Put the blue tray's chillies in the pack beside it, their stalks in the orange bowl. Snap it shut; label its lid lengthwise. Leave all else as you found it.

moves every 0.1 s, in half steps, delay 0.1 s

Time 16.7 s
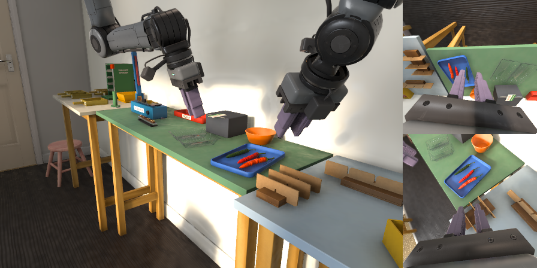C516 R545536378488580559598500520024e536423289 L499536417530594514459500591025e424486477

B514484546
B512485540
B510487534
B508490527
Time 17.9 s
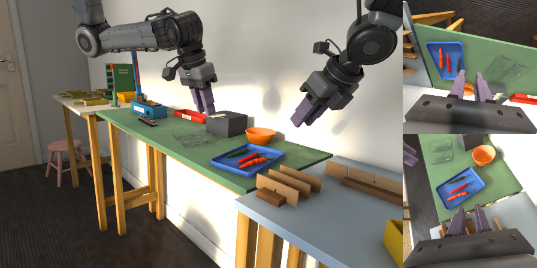C516 R558536397475580555591500541024e570423308 L505536425526594520440500580025e419486467

hold
R494512513500496500500 L514510502
R485524526500490500500 L531524506
R479538543501484498500 L553540510500502500500
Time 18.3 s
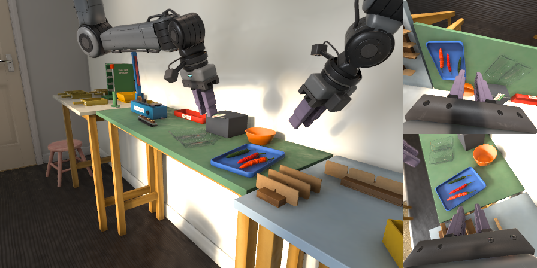C516 R557538400473580554590500544024e571426312 L508539425526594520440500580025e422486467

R474546550501480498500 L570556511
R479536539499484497500 L580562514500502500500
R490518522498492499500 L578558513
R497506505500498500500 L559544506498502499500
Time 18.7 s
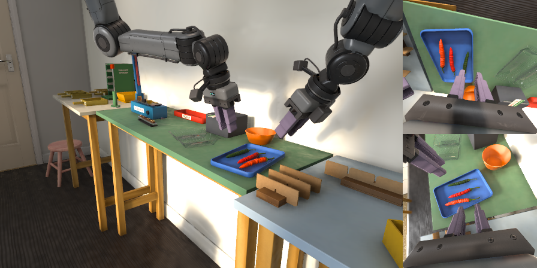C516 R553546408469580551584499554024e572431323 L523550428526594520441499581025e433486466

L536530504
L516514503
hold
R502500501
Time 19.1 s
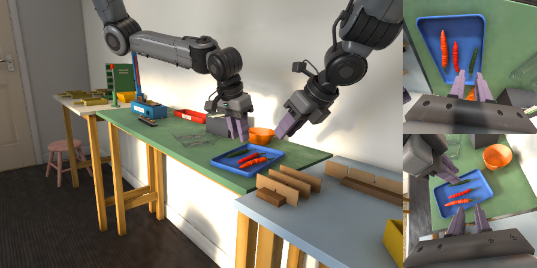C516 R552546408468580551584499554024e572432324 L530555429526595519441500581025e441484464

hold
L500502500
L500512500
L502526501
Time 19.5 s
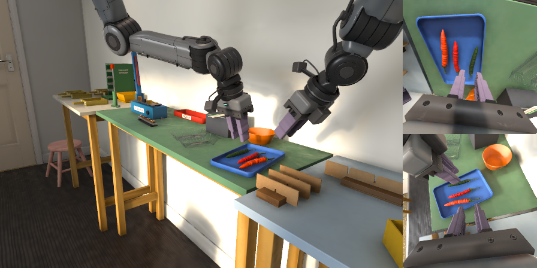C516 R553546408468580551584499554024e572432324 L530556429526595519441500581025e441484464

L501540503500498500500
L501548503
L499542502
L501528503500500500500
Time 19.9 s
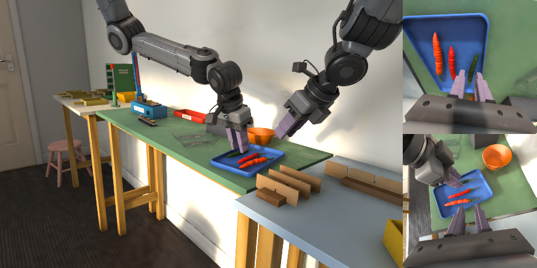C516 R553546408468580551584499554024e572432324 L530565430526595519441500580025e443484464

L501512503
R500500500
L498500499
hold
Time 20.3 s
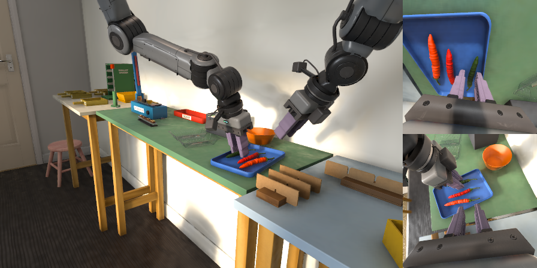C516 R553546408468580551584499554024e572432324 L530567430526595519441500580025e444484464

hold
hold
L500500500500500500497
L500500500500500500496
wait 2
L500500500500500500497
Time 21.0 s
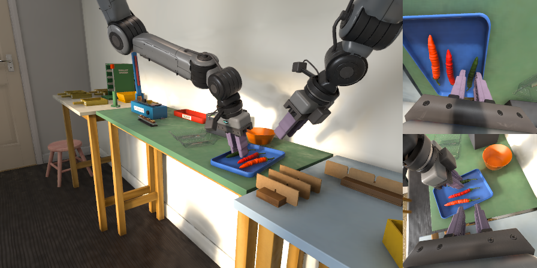C516 R553546408468580551584499554024e572432324 L530568430526595519441500580021e444484464

hold
L500500500500500500497
hold
L500500500500500500497
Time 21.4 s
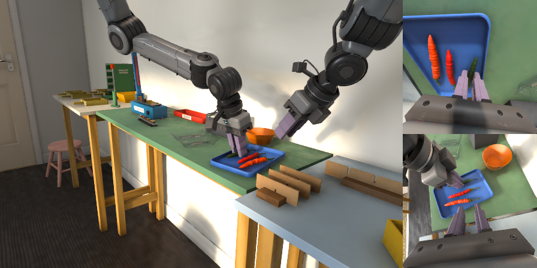C516 R553546408468580551584499554024e572432324 L530568430526595519441500580015e444484464

hold
L500500500500500500497
hold
hold
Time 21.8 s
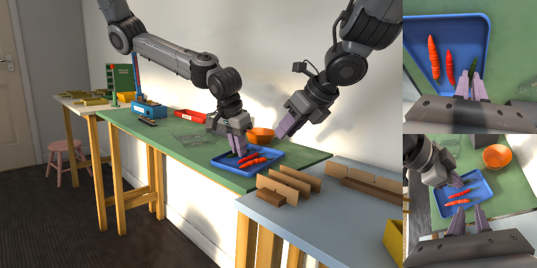C516 R553546408468580551584499554024e572432324 L530568430526595519441500580012e444484464

hold
R499500502 L500484500500502500500
R497500501 L499468502502506501500e495498511
R496500503 L498464504503518499500e496494522
R496502505 L499468506504530500500
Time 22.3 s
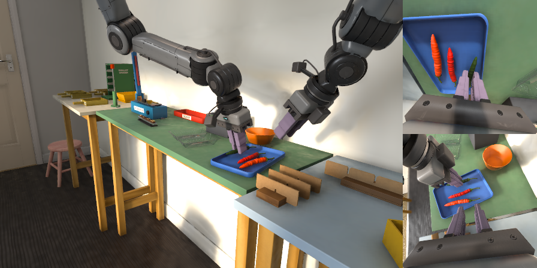C516 R552546408468580551584499554024e572432324 L530564430526595519442499582012e443483465

R492502507 L497478507506536501500
R489502508 L497484507505536498500
R489500510 L497486505505536498500
R485502513 L497488505506538501500
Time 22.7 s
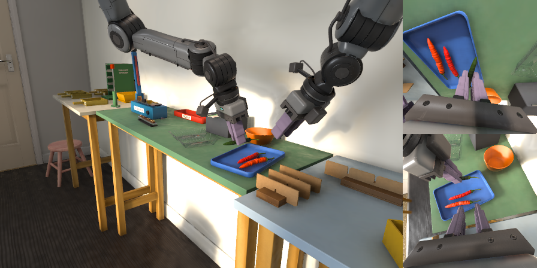C516 R550546410468580551584499554024e572433326 L529558431532593515468496595012e442480473

R483502512 L497490505506538501500
R482502514 L496492505505538498500
R481504516 L497492507505538498500e510476536
R481504517 L497492505504536500500
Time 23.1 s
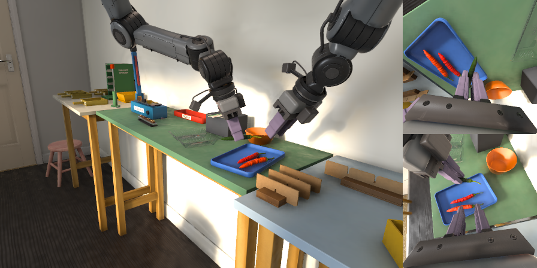C516 R547547412468580551584499554024e572434327 L529556432536593510494492599012e442478479

R481502517 L497492505504536500500
R481502517 L496492505504538500500
R481504517 L495492506507538499500
R481504516 L496492505507538499500
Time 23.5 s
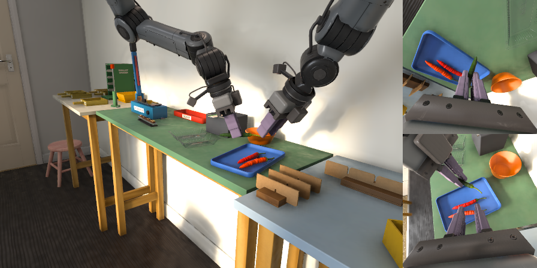C516 R542548417468580551584499554024e572436331 L528554434538592502526487596012e444471487

R483502512 L496492503504538500500
R486502511 L496492505504538500500e512474526
R490502511 L495492506505536498500e512472526
R491500509 L497490507505536498500
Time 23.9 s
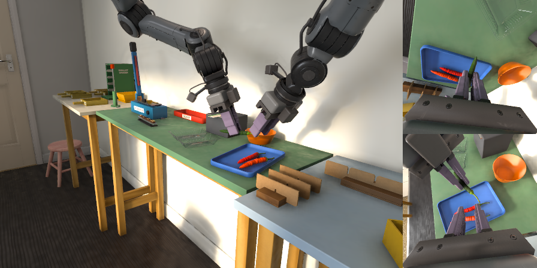C516 R539548419468580551584499554024e572437333 L527553435539592496550483585012e446467491

R492500507 L496490505504536500500
R494502504 L494492504504534500500
R496502503 L496494505504526500500
R496500503 L496498503503518499500
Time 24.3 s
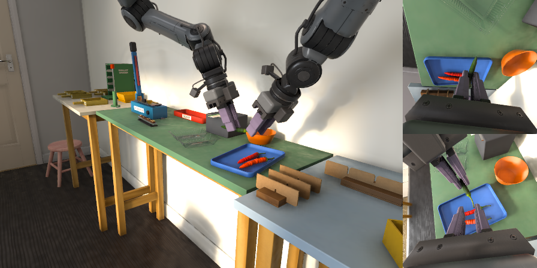C516 R537548421468580551584499554024e571438334 L526550436538592489571479568012e447462496

L500498500
hold
hold
hold
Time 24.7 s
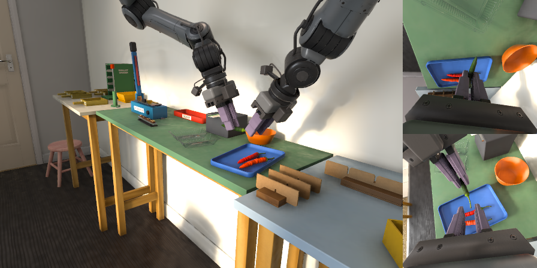C516 R537548421468580551584499554024e571438335 L525550436537592487576478562012e447461497

R497506505
R495512511500496500500
R489518519500492500500
R487522523498492499500
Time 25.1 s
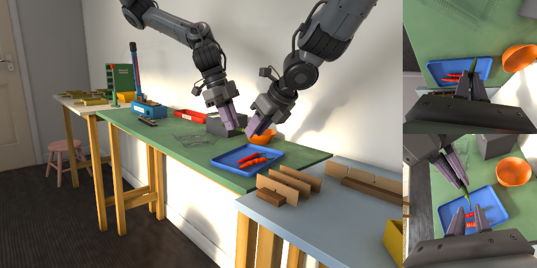C516 R536550423467580550583499556024e571439336 L525550436537592487576478562012e447461497

R491520520498494499500
R495512515500496500500
R497506507
R499502502501498498500 L500500500
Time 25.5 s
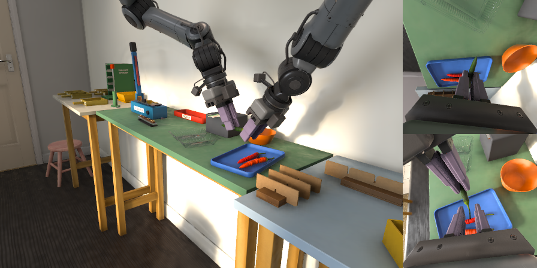C516 R534554427465581548581499559024e570442343 L525550436537592487576478562012e447461497

hold
R500500500500500500500
R500500500500500500476
hold
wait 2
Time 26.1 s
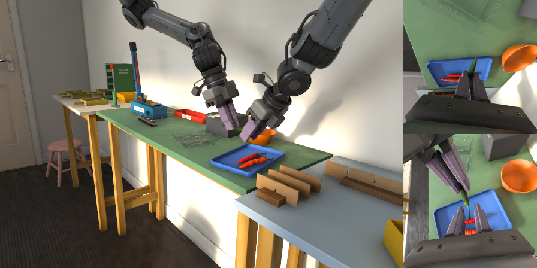C516 R534554427466581548580498560024e570442343 L525550436537592487576478562012e447461497

hold
hold
hold
hold
R510500489499502502500 L493500510500498500500
